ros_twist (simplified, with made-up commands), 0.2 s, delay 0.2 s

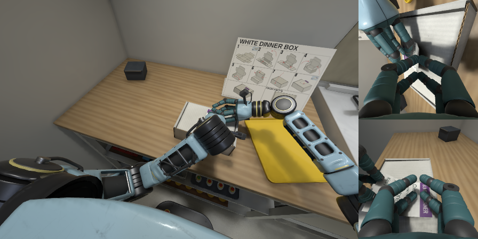R 524 -6 956, 2 91 -42, 100 -3 0, 4, tips 18 -10 131, 19 10 131, -19 11 131, -19 -10 131. L 442 -4 969, 69 -2 -72, -72 2 -69, 0, tips 19 6 129, 19 -5 131, -19 -6 131, -19 5 131. Base. Head 19 52. Camera 124 23 1372, 58 20 -79, 32 -95 0

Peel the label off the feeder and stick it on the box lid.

right_twist: {linear: {x: 0.000, y: 0.000, z: 0.000}, angular: {x: 0.00, y: 0.00, z: 0.00}}
right_gripper: {position: 0.004}
right_thumb: {thumb_x: 0.000, thumb_y: 0.000, thumb_z: 0.000}
right_index: {index_x: 0.000, index_y: 0.000, index_z: 0.000}
right_middle: {middle_x: 0.000, middle_y: 0.000, middle_z: 0.000}
right_ring: {ring_x: 0.000, ring_y: 0.000, ring_z: 0.000}
left_twist: {linear: {x: 0.000, y: 0.000, z: 0.000}, angular: {x: 0.00, y: 0.00, z: 0.00}}
left_gripper: {position: 0.000}
left_thumb: {thumb_x: 0.000, thumb_y: 0.000, thumb_z: 0.000}
left_index: {index_x: 0.000, index_y: 0.000, index_z: 0.000}
left_middle: {middle_x: 0.000, middle_y: 0.000, middle_z: 0.000}
left_ring: {ring_x: 0.000, ring_y: 0.000, ring_z: 0.000}
cmd_vel: {linear: {x: 0.000, y: 0.000}, angular: {z: 0.00}}
head: {pan: 0.00, tilt: 0.00}
